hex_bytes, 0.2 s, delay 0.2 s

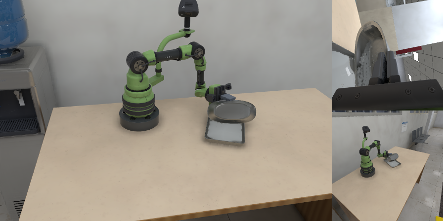R 278 581 1068, 62 -16 -77, -6 -99 15, 4. Camera 706, 1 51 86, 100 -1 0

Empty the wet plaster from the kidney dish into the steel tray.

800800800800800800FFF
